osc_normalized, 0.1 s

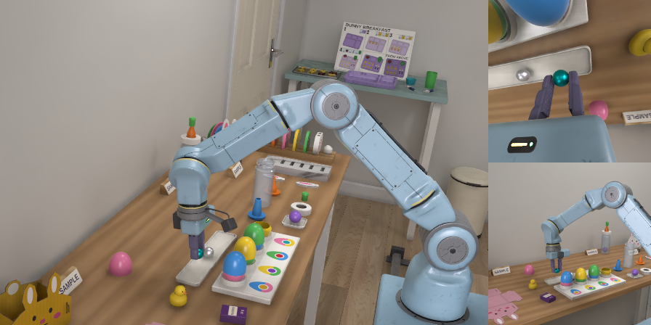R 589 176 62, -13 0 -99, 4 100 0, 24. Base. Camera 210 1391 750, 22 -91 -34, -96 -27 10

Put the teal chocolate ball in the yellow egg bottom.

[-0.047, -0.120, 0.046, -0.001, -0.015, 0.007, 0.35, 0.000, 0.000, 0.000]
